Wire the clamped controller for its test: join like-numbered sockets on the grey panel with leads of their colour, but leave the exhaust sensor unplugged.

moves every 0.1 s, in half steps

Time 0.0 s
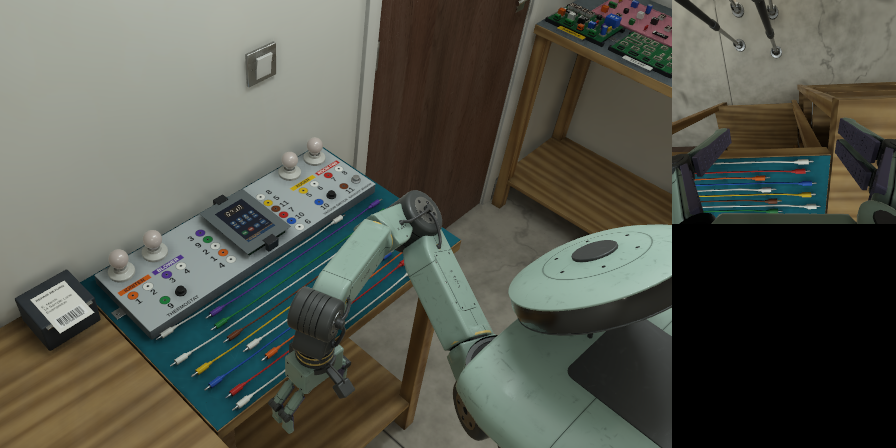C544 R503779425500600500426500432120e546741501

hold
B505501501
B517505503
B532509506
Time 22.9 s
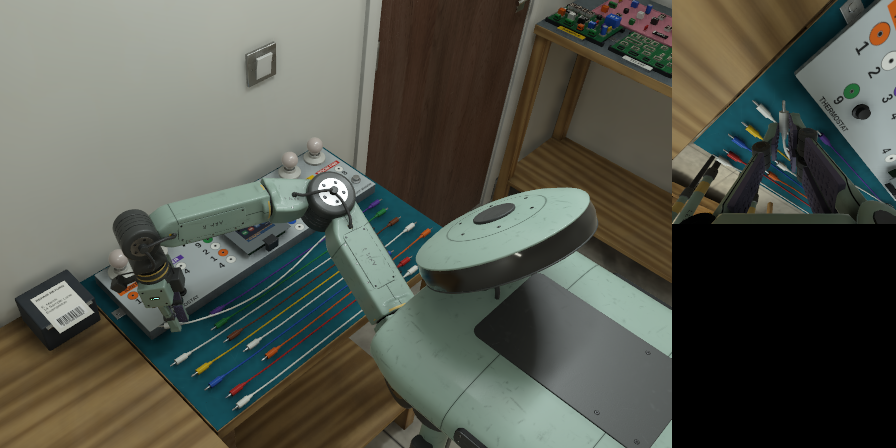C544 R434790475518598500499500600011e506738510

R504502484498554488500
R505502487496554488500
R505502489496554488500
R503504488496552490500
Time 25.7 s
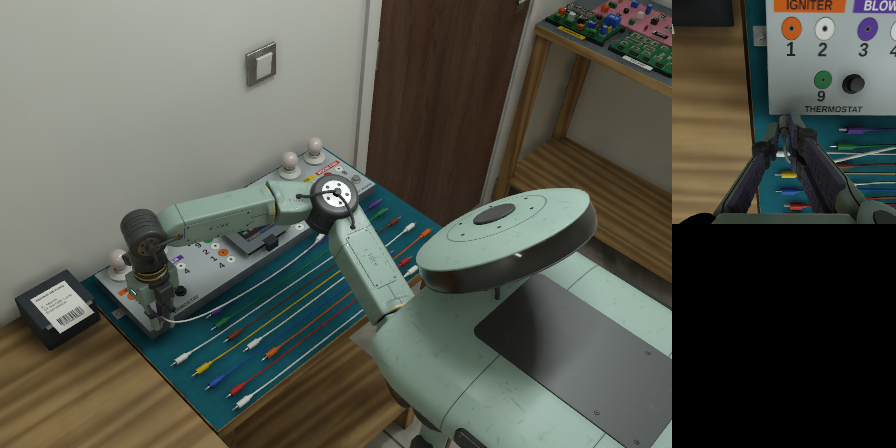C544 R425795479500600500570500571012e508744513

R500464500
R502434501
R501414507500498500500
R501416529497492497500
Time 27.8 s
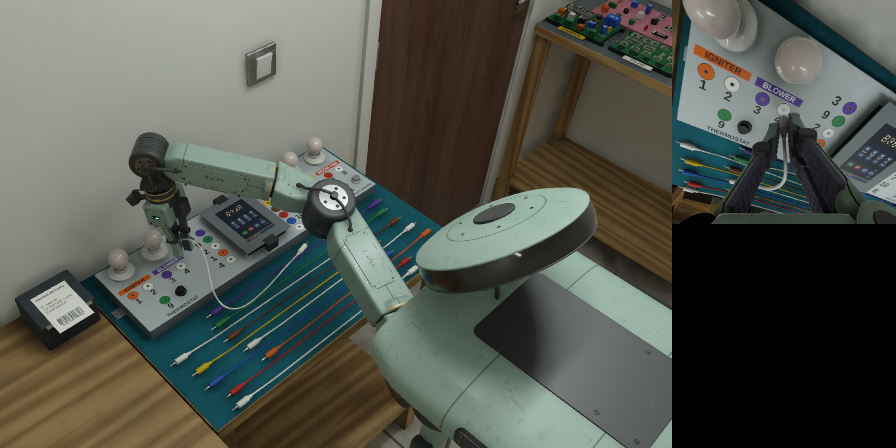C544 R429788523514599496529500596011e507748515

R498510499497500497500
R496518500497500492500
R496520500e484498491
R499516502e497490497
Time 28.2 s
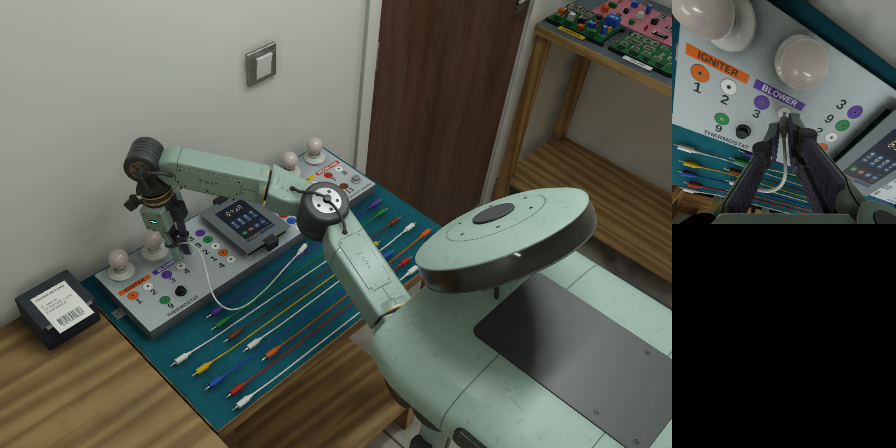C544 R428791523518598495529500596011e505749513

R502510501
R500510500
R500510500
R500510500
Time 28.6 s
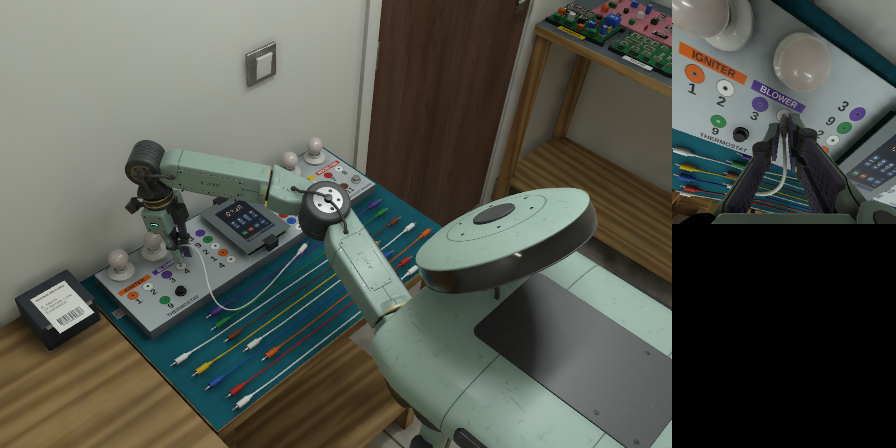C544 R428793523517598495529500596011e506748514

hold
hold
hold
R500512500
R500520500
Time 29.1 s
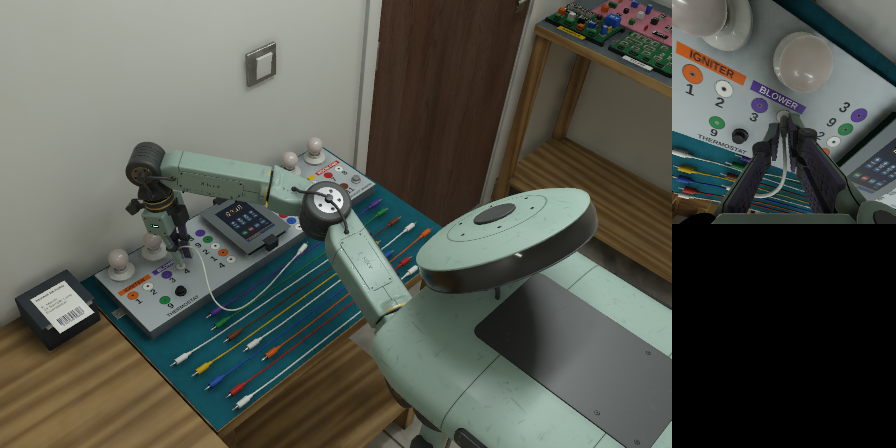C544 R428794523517598495529500596011e506749514

R500528500
R500532500
R499530502
hold
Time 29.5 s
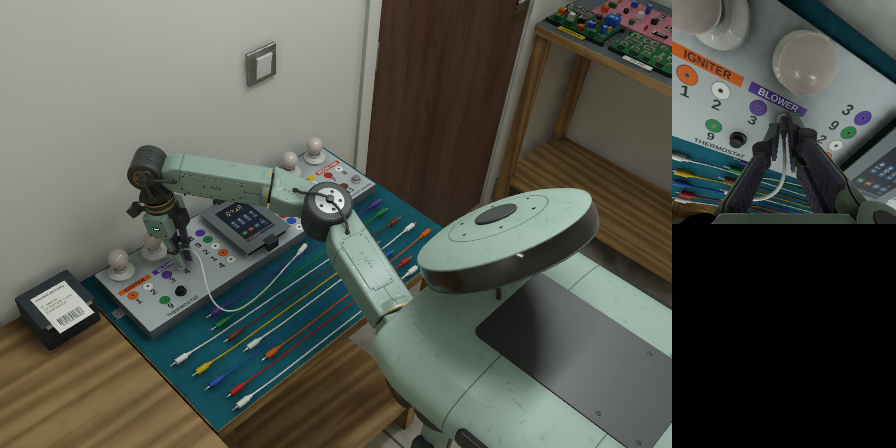C544 R428796523517599495529500596011e506750515

R497512501
R497500501
R498496499
hold
hold
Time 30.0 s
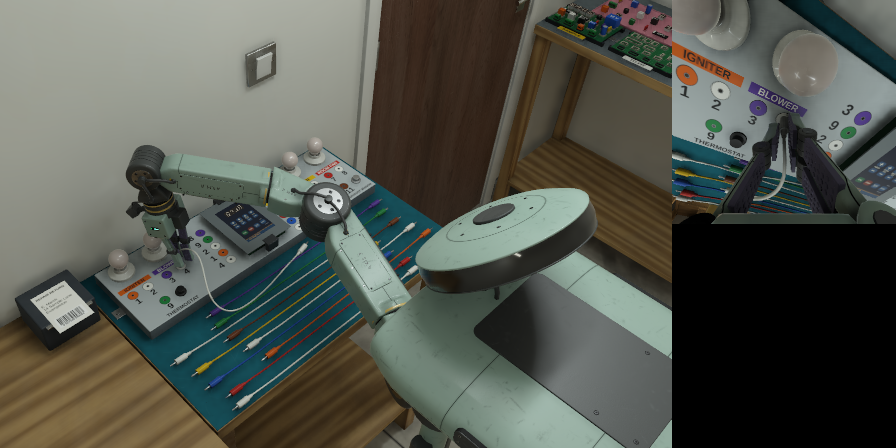C544 R428796523518598495529500596011e506750514

R500494500500500500510
R500494500500500500507
hold
hold
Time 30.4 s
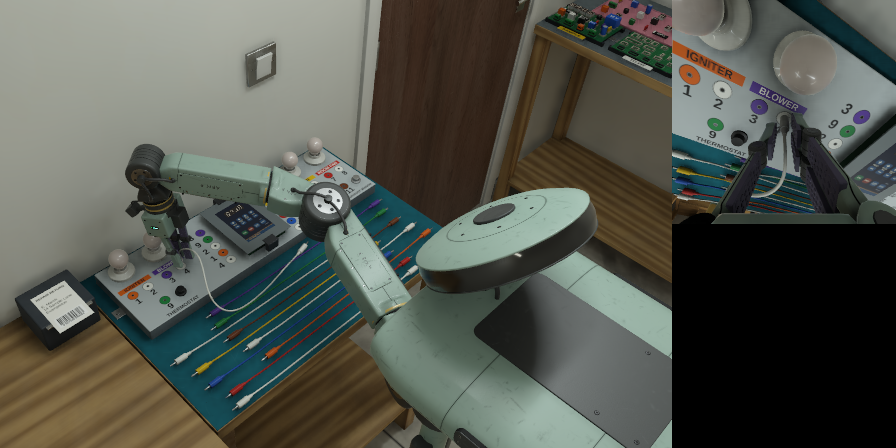C544 R428795523518598495529500596018e506749514

R499492502
R500474500
R502450496
R508432492
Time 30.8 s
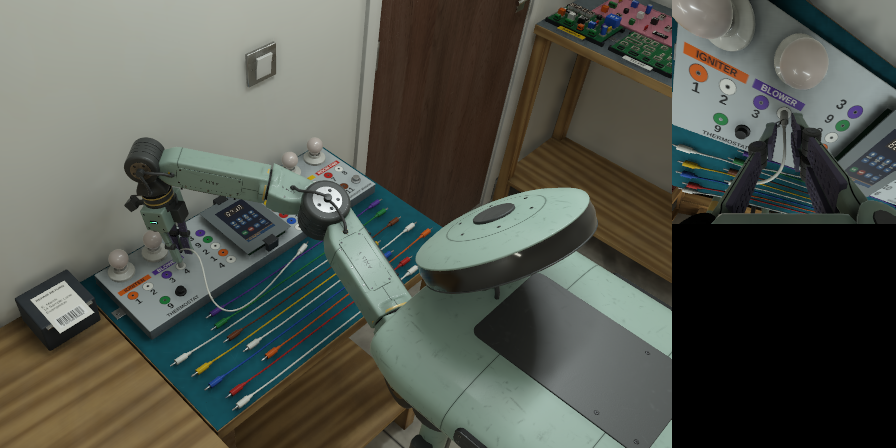C544 R428789523517598495529500596018e505747513

R522426490500506500500
R539432490501516503500
R555452499501532503500
R564482513501546503500
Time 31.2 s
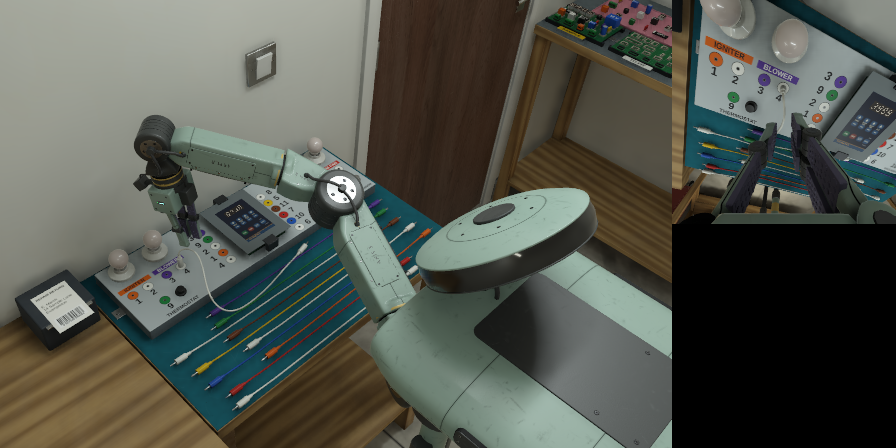C544 R436775522515599494540500591018e513739514

R566504523501554503500
R565508525502556505500
R566508523503556503500
R566508523503558503500
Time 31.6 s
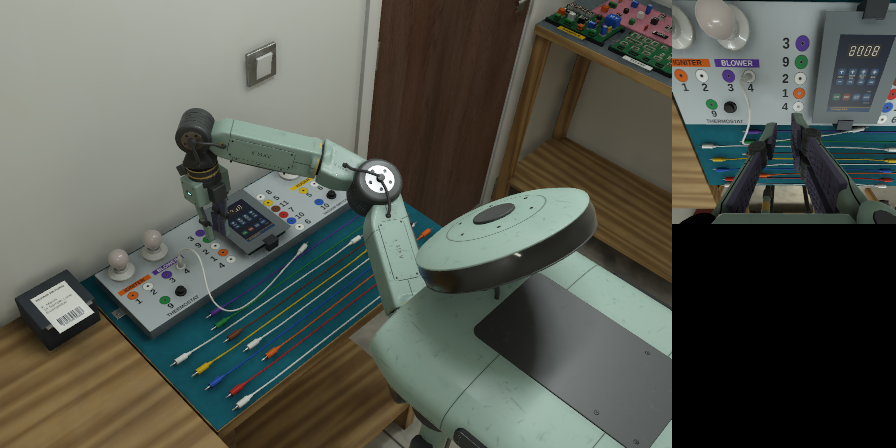C544 R450776527509599491574500568018e532737520

R564510524503558503500
R565508525504556502500
R565508525504556502500e578500506
R564508524504556502500e573512507
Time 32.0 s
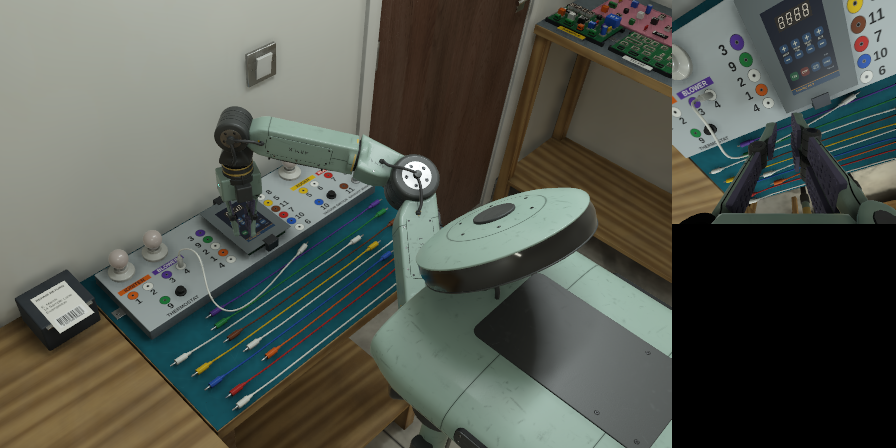C544 R464778532503600492595500531018e550735522

R563508526504556500500e572506499
R565508525505556498500e568498493
R564508524507554499500e564512498
R563508526504556500500e562514496
